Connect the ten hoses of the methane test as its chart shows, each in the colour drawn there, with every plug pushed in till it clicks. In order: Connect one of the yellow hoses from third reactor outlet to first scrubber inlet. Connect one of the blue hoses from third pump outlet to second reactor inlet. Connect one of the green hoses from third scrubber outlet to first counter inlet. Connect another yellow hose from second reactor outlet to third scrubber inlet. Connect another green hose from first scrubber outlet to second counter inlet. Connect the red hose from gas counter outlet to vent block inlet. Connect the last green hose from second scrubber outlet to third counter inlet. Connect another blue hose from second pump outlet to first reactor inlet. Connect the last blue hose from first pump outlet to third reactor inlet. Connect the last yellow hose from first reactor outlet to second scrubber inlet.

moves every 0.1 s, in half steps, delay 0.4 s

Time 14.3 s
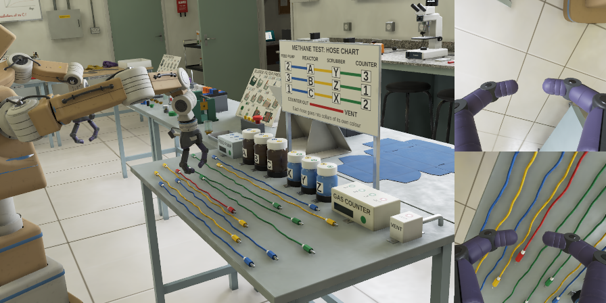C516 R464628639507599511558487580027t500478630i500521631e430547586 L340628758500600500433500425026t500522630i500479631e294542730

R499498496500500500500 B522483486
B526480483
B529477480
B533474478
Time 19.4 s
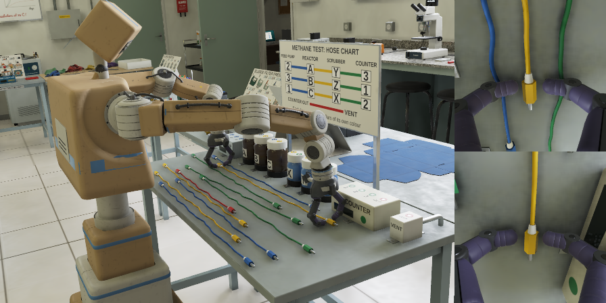C516 R561657584511599506587487548027t500478630i500521631e507566557 L480657735500600500412500453026t500522630i500479631e430564723

Rt500503500i500495500 Lt500503500i500505500
Rt500503500i500495500 Lt500502500i500501500
Rt500504500i500499500 Lt500498498i500504497
Rt500505496i500490494 Lt500495498i500505497
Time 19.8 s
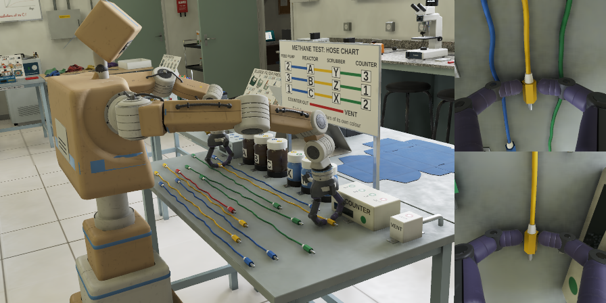C516 R561657584511599506587487548015t500484630i500516631e507566557 L480657735500600500412500453015t500516630i500484631e430564723

Rt500511491i500480486
Rt500516487i500473478
Rt500515489
Rt500516489i500472478 Lt500497499i500505498
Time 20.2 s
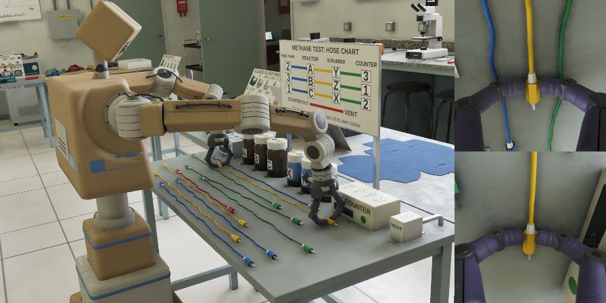C516 R561657584511599506587487548010t500486631i500513632e507566557 L480657735500600500412500453012t500517630i500488630e430564723

Rt500516490 Lt500496499i500506498
Lt500495498i500507497
Li500508496
Lt500494497i500509495
Lt500493497i500510495
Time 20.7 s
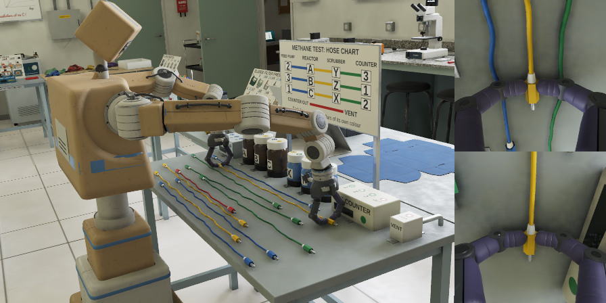C516 R561657584511599506587487548008t500488629i500512631e507566558 L480657735500600500412500453009t500514629i500489630e430564723

R494492500 L495494497i500511495
R494488502502500499500 L497488497499500498500
R491478506506502500500 L498478494497498495500t500492496i500513493
R487466514513504501500 L499468490493496489500t500491495i500514492
R480460520518504504500 L499460488488494485500t500490495i500515491
R473456530524506504500 L500454485484492479500
R467458538530508504500e494490448 L502456483481492476500t500489494i500517490
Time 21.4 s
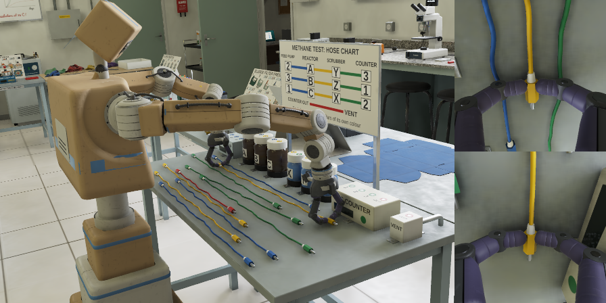C516 R561656584512599507587487548008t500488629i500512631e507566557 L480656735501600500412501453008t500514630i500489631e430564724

R466460542534508503500e493496444 L502460483480492472500t500489493i500518488
R464462545536508505500t500516490i500472476e487506445 L502464485479490468500
R465464547536510505500e487514450 L502466485477490469500
R465464547536510505500e485518452 L502466485477490469500t500488492i500520486
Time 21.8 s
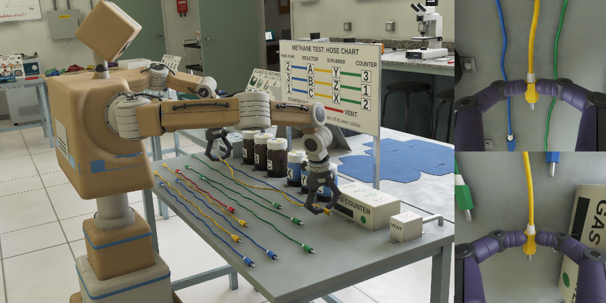C516 R558648589510598519589482542008t500488629i500512631e507562548 L482649732512599493414506449008t500513630i500489631e422559733

R465466547536508505500e482520457 L502466485477490469500
R465466547538508504500e480522458 L502466485477490469500t500487491i500521485
R463466547538510504500 L504466484477490469500
R462466545536510505500 L504468482477490469500t500486491i500522484
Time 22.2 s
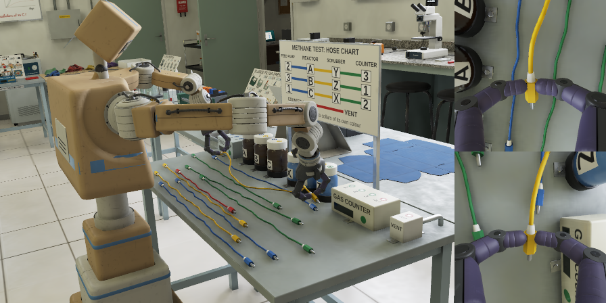C516 R551640600510590542592475530008t500488629i500512631e504562535 L483640728534592480421517441008t500513630i500489631e406559745

R464466545536508503500 L504466484479490468500
R465466547538508504500 L504466482479490468500t500485490i500523482
R465468549538508504500 L504466482477490469500
R470470550536510503500 L509468481478490471500t500484489i500525481
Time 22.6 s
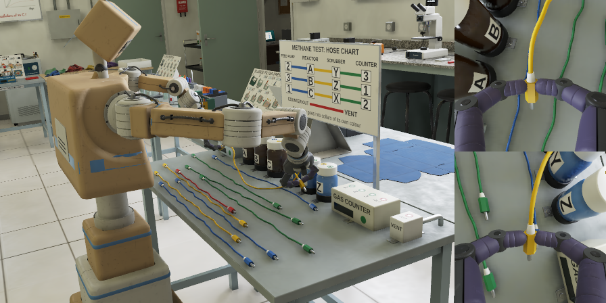C516 R544633611512576564594471516008t500488629i500512631e499567524 L485633724556577470430523432008t500513630i500489631e392564751

R476472550534514503500 L519470478480486470500
R486474556535518505500t500515491i500472475 L532470473478482473500i500526480
R497478559532520504500e507534527 L545472467479482477500e525530493
R503480564532522504500e512538538 L555472465479480477500t500483488i500527478e542534487
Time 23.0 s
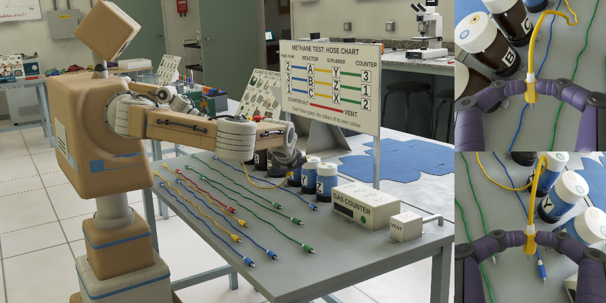C516 R537625622515557581596472502008t500488629i500512631e496572519 L487625720574557464442527423007t500513630i500489631e381570754

R507482564530524504500 L560472461477478477500e549542481
R508484568530524504500 L561474459478476479500
R508482568530524504500 L563472458480476479500
R510484568530526504500 L563474458480476479500
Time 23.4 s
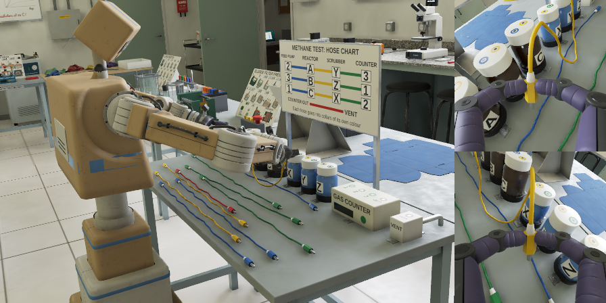C516 R534620634525536590596477483008t500487630i500512631e496579521 L494619715587536467457523413007t500513630i500489631e381577753

R509484566528526505500 L562474461480476479500
R511488565526522503500 L562480463481480482500e570548444
R514494560519516501500 L558488470486484487500e566534445
R520502559513512501500 L560496476491488490500e560526447
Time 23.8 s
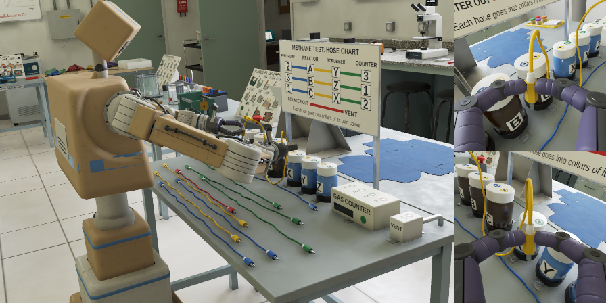C516 R537616649539517590592487463007t500487630i500511631e498589532 L508613707596517478475513404007t500513630i500489631e392586747

R525508553506508500500 L558506486497494495500e553516451
R526512549 L555510489e548510454
R524510543 L548510493499498498500
R518508535 L538510494
